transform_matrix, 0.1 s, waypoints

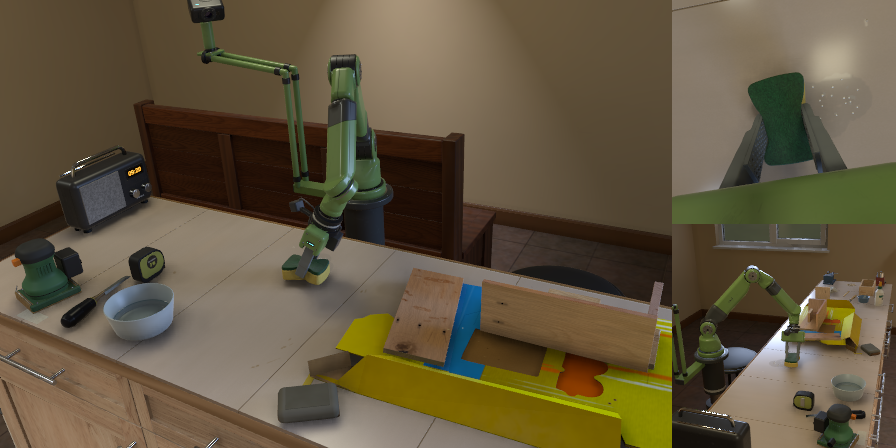R 397 68 22, 7 -43 -90, -99 -15 0, 42. Camera 1370 794 731, -75 -49 -45, -51 86 -7
matrix: 0.138 -0.988 0.068 0.397 -0.889 -0.154 -0.432 0.068 0.437 -0.001 -0.899 0.022; gripper: 0.042

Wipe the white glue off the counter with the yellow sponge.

matrix: 0.147 -0.986 0.072 0.402 -0.888 -0.164 -0.430 0.068 0.437 -0.001 -0.900 0.013; gripper: 0.040
